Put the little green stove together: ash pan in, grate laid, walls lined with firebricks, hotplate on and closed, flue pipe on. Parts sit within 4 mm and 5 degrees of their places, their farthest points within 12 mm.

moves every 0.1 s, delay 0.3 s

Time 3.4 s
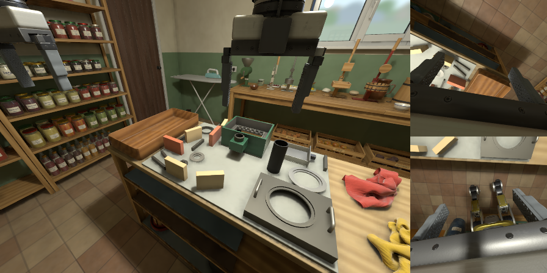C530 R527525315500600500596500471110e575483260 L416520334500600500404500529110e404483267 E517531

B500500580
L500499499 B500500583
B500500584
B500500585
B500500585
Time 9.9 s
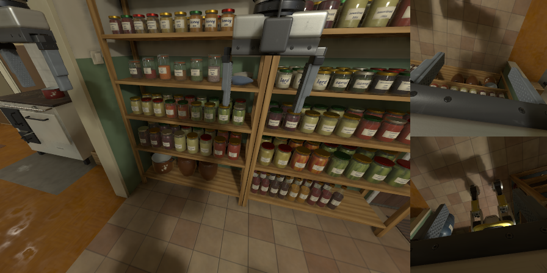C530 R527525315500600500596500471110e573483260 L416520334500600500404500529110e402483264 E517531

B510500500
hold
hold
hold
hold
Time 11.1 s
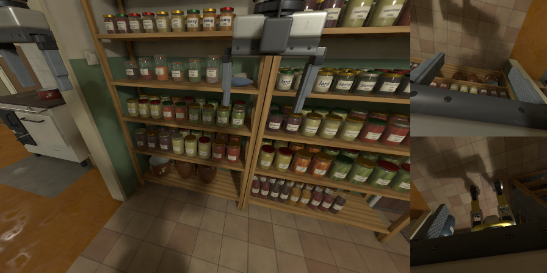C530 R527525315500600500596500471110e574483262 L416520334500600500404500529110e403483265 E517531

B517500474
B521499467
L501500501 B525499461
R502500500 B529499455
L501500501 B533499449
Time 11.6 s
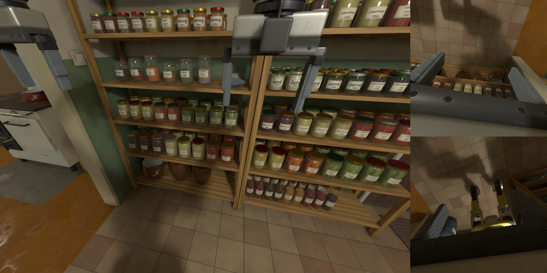C530 R527525315500600500596500471110e574483262 L416520334500600500404500529110e403483266 E517531

B537498443
L501500501 B540497438
B542497433
B545497429
L501500500 B547497426
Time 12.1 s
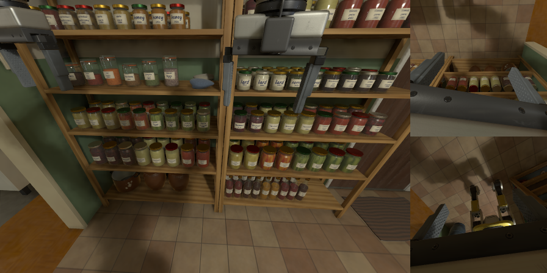C530 R528525315500600500596500471110e574483262 L416520334500600500404500529110e403483266 E517531

B550497422
B551496419
B553496417
B553496416
B554496415
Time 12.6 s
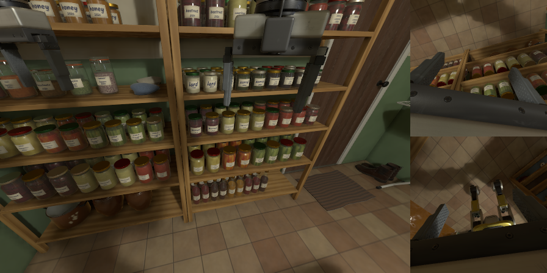C530 R528525315500600500596500471110e574483262 L416520334500600500404500529110e403483266 E517531

B554495415
B554496415
B554496416
B553496417
B552496420
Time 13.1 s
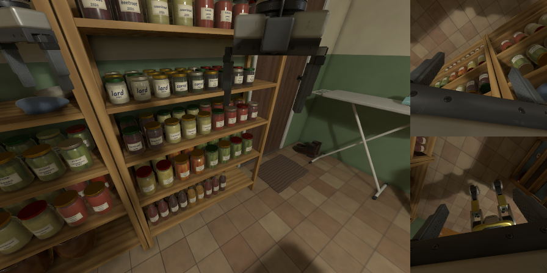C530 R528525315500600500596500471110e577483262 L416520334500600500404500529110e406483272 E517531

B550496422
B547497425
B545497428
B543497433
B540498438
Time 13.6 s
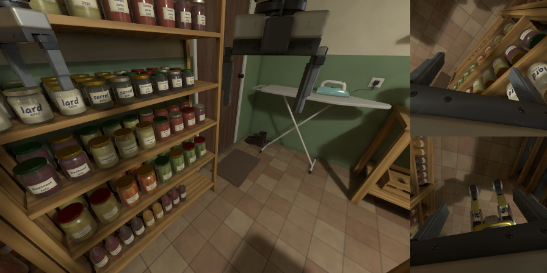C530 R528525315500600500596500471110e574483262 L416520334500600500404500529110e403483266 E517531

B536498443
B533498448
B529499454
L500500499 B526499460
L498500499 B521500466
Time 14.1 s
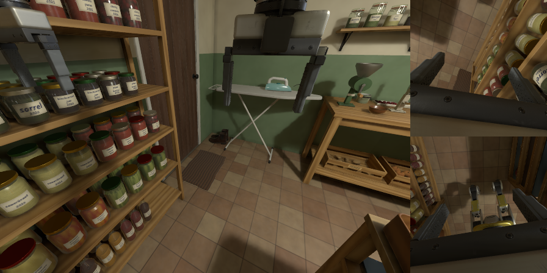C530 R528525315500600500596500471110e574483261 L416520334500600500404500529110e403483265 E517531

R499500499 B517500473
B513500480
B508500487
R499500500 L499500499 B504500494
B504500499
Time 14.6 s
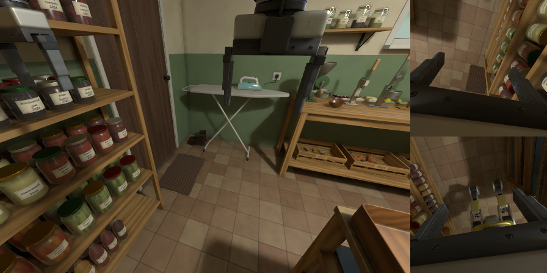C530 R528525315500600500596500471110e575483262 L416520334500600500404500529110e403483267 E517531

B509500501
B517500500
B526500500
B533500500
B540500500
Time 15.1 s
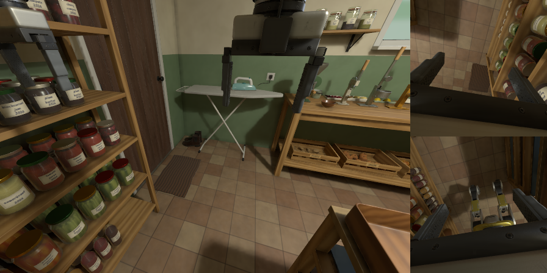C530 R527525315500600500596500471110e574483262 L416520334500600500404500529110e403483266 E517531

B547500500
B553500500
B557500500
B562500500
B566500501
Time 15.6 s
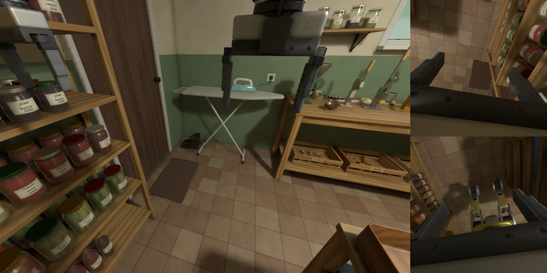C530 R527525315500600500596500471110e574483262 L416520334500600500404500529110e403483266 E517531

B569500501
B570500500
B571500500
B572500500
B572500500
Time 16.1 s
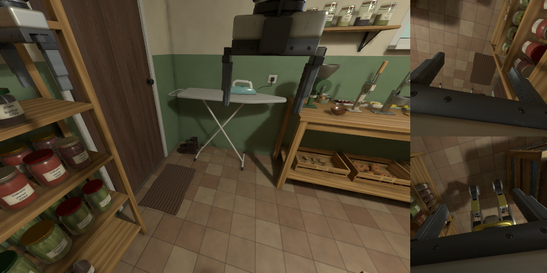C530 R527525315500600500596500471110e574483262 L416520334500600500404500529110e403483265 E517531

B570500500
B567500500
B564500500
B560500501
B555500501
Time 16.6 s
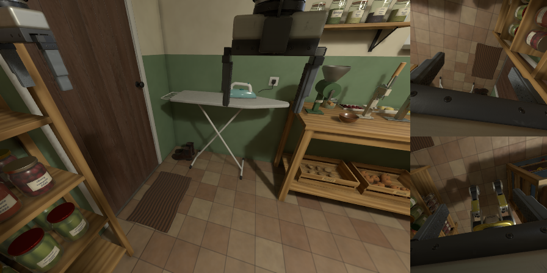C530 R527525315500600500596500471110e575483265 L416520334500600500404500529110e404483269 E517531

B550500500
B544500500
B537500500
B530500500
B522500500
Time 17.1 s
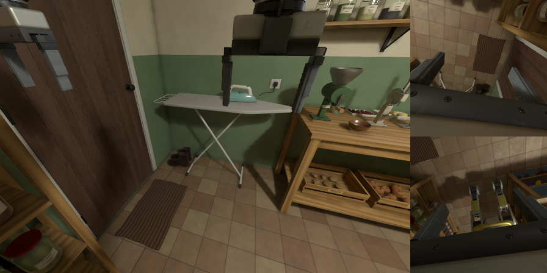C530 R527525315500600500596500471110e574483262 L416520334500600500404500529110e403483265 E517531

B514500500
B506500500
hold
hold
hold
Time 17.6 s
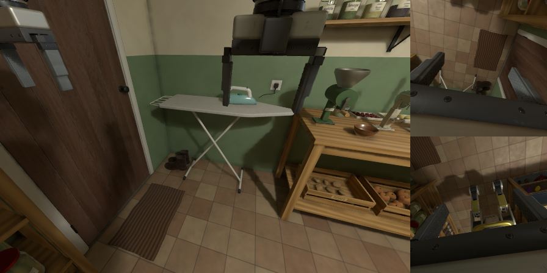C530 R527525315500600500596500471110e574483261 L416520334500600500404500529110e402483265 E517531

hold
hold
B502500497
B505500492
B509500485
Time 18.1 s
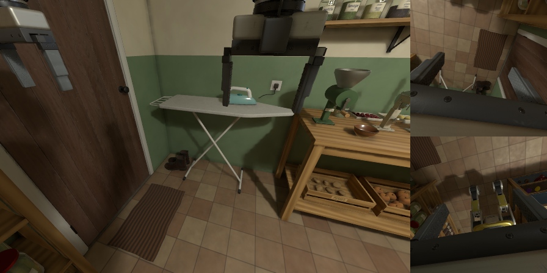C530 R527525315500600500596500471110e574483262 L416520334500600500404500529110e403483265 E517531

B514500478
L501500501 B519499472
B523499465
B526499459
R501500500 L501500501 B530499453
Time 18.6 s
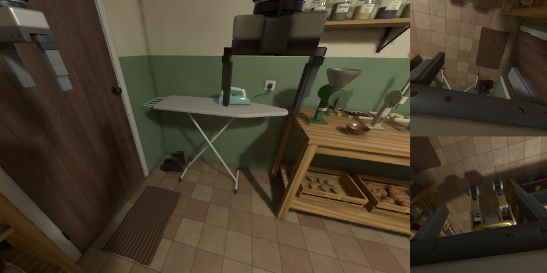C530 R527525315500600500596500471110e574483262 L416520334500600500404500529110e403483266 E517531

B533499447
B537498442
B540497437
B543497432
B545497428
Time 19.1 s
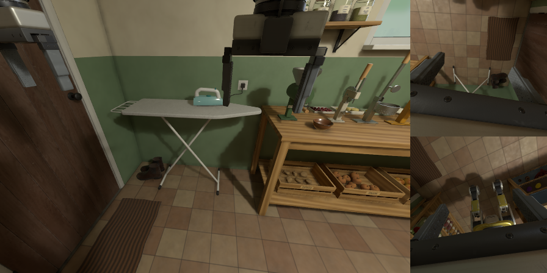C530 R527525315500600500596500471110e576483262 L416520334500600500404500529110e405483270 E517531

R501500500 L501500500 B547497425
B549497422
B551496419
B553496417
B554496416
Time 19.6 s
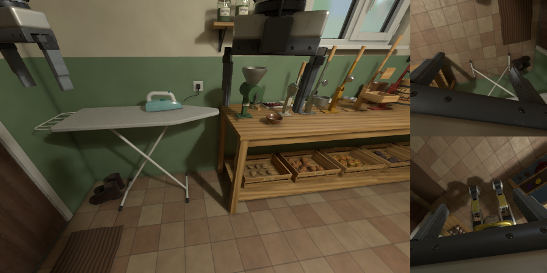C530 R528525315500600500596500471110e574483262 L416520334500600500404500529110e403483266 E517531

B554496415
B554496415
L501499500 B554496415
B554495415
B553495416
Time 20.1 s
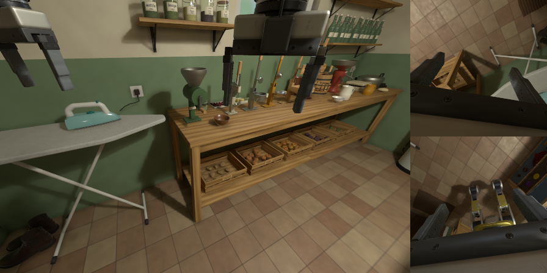C530 R528525315500600500596500471110e575483261 L416520334500600500404500529110e403483266 E517531

B551496419
L500500499 B549497421
B548497424
B546497427
B544497431
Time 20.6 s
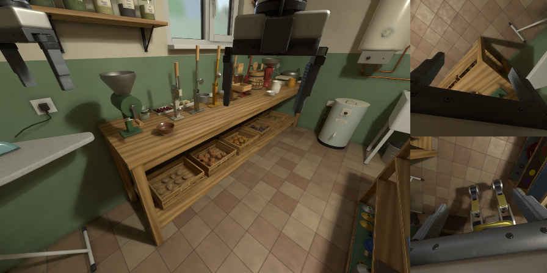C530 R528525315500600500596500471110e574483261 L416520334500600500404500529110e403483266 E517531

B541497436
B538498441
B534499446
B531499451
L499500499 B527499456
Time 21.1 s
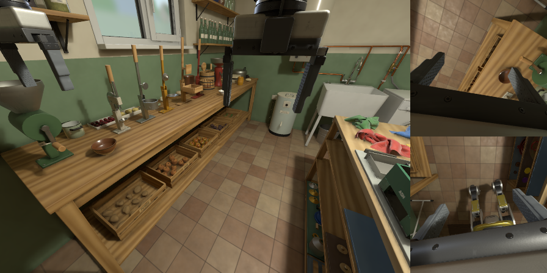C530 R528525315500600500596500471110e576483262 L416520334500600500404500529110e405483270 E517531

B524499463
B520499469
R499500500 L499500499 B515500476
R499500500 B510500483
R498500499 L498499498 B506500490
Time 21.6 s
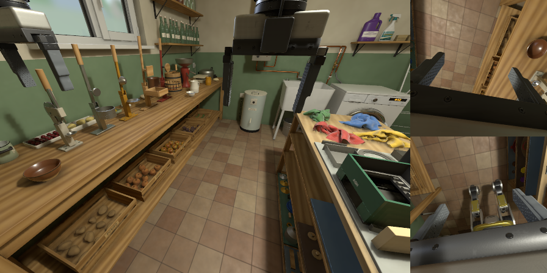C530 R528525315500600500596500471110e574483262 L416520334500600500404500529110e403483266 E517531

hold
hold
hold
E491503
E468511
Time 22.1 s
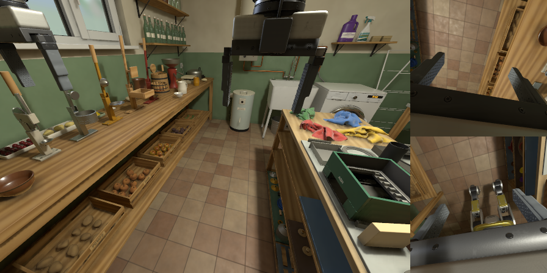C530 R527525315500600500596500471110e574483262 L416520334500600500404500529110e403483265 E517531

E435523
E402534
E377543
E364547
E366547
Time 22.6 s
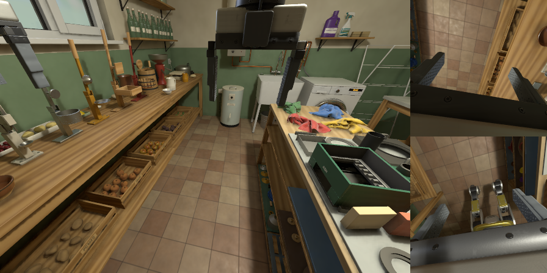C531 R521524317500600500597500477110e571483267 L408519328500600500403500523110e400483259 E513532

E382541
E411531
E447518
hold
hold
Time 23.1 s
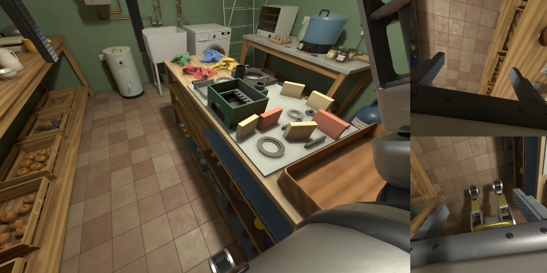C546 R458519309500600500588500547110e529477304 L366514244500600500412500453110e405477186 E472546

hold
hold
hold
hold
L502496503500497500500
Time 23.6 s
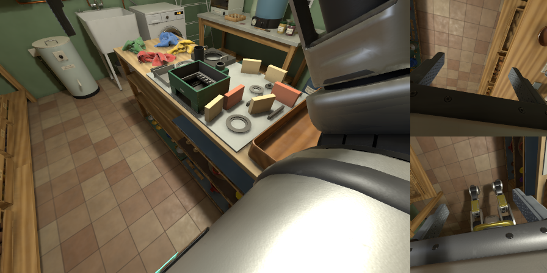C549 R445518300500600500578500562110e515476309 L366513219500600500422500438110e415476170 E462550

L505494507501492501500e500499502
L509497512502485501500e499501499
R501499501500501500500 L511504516502478501500e498503497
R503496504500504500500 L514510520503474501500e498503497
R507493508499509499460 L516514522504471501500e497505496
R514497516498518499460 L517516523504470501500e495506497
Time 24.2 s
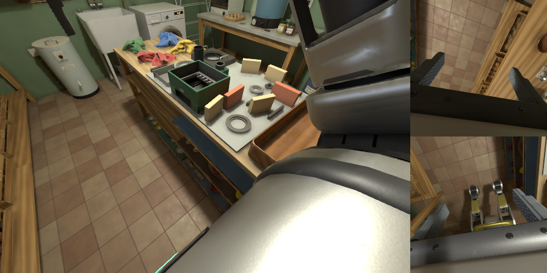C549 R445518300500600500578500562110e515476309 L368512223499600502433501426110e415476170 E462550

R520505523498525498460 L516517523504470501500e495505498
R523512527498529497476 L516518524505470500500e494505500
R523515528499530497500 L516518523505470500500e496503501
R523517528499531497500 L516519522505470500500e496502503
R524518528499531497500 L517519523506470499500e498499505
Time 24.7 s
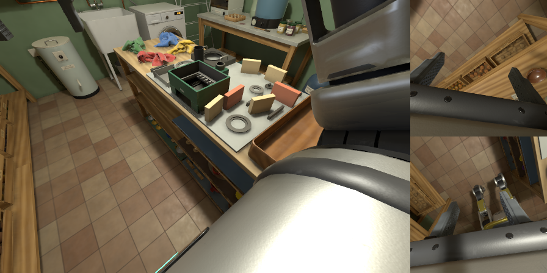C549 R451518308502600497593499536056e520475311 L377520235494600506480505402110e413478169 E462550

R524519528499531496500 L517519523506470499500e496500506
R525519528499531496500 L516518523506470499500e493502508
R524519528500531496500 L516519523507471498500e494501510
R524519529500530495500e517511513 L516520523507471498500e496499511
R523519528500530495500e515514516 L516520522507470497500e495498513
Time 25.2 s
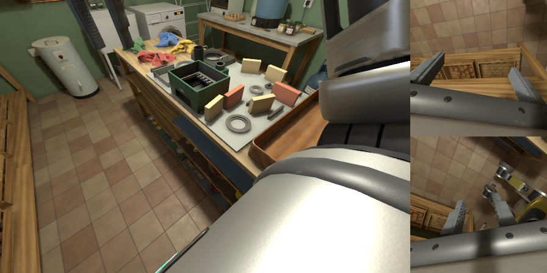C549 R464527323506600493598493479046e531476317 L386530247490599512534514407110e411479171 E462550

R524520528500531495500e516516517 L516521523507470497500e493500515
R524519528501531494500e516518516 L517523523507471497500e497496518
R525519528501530494500e514519514 L516524521507473497500e502492521
R523519528501530494500e513518513 L511522516506479498500e500496516
R524519528501531494500e512517511 L507519510504487498500e494503511
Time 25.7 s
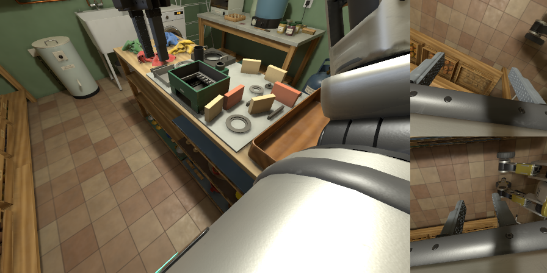C549 R477538338509599488569485430046e541482324 L394541260486598517577522441110e408478178 E462550

R523519528501531493500e510514509 L503511504502494499500e494504504
R524519528502530493500e509516510
R524519528502530493500e508516509
R524519528502530493500e507517508 L500500500
R524519528502530492500e505518508
